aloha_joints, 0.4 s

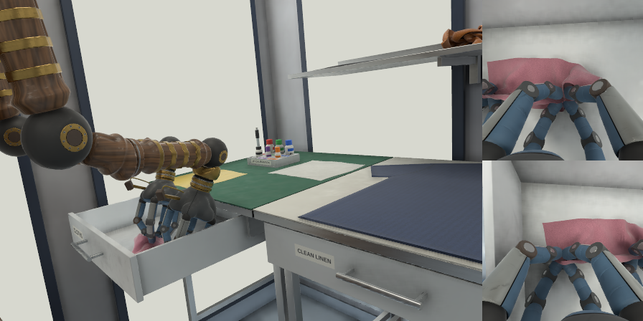R joints -44 3 28 79 14 -103 -28, 406 -58 698, -42 15 -89, 66 72 -19, 7, tips 0 -14 175, 12 -1 174, -2 13 174, -11 2 174. L joints -18 1 4 81 15 -104 -31, 406 91 698, -42 -15 -89, -66 72 19, 7, tips 0 14 174, 12 1 174, -1 -12 174, -12 1 173. Torso joints 520. Base. Camera 1 -883 1083, 61 77 -17, 77 -63 -11
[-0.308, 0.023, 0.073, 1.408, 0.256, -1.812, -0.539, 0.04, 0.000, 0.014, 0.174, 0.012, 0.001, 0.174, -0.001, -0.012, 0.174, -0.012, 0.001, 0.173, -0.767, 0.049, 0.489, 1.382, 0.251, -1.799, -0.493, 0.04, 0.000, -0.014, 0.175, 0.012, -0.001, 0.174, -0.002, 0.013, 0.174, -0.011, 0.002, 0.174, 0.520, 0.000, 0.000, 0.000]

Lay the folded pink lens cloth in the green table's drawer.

[-0.307, 0.032, 0.074, 1.389, 0.253, -1.803, -0.542, 0.00, 0.000, 0.002, 0.166, -0.010, 0.000, 0.159, 0.000, 0.008, 0.160, 0.008, 0.000, 0.159, -0.762, 0.059, 0.490, 1.366, 0.243, -1.790, -0.501, 0.00, 0.000, 0.001, 0.166, -0.011, 0.000, 0.158, 0.000, -0.009, 0.159, 0.011, 0.000, 0.159, 0.520, 0.000, 0.000, 0.000]
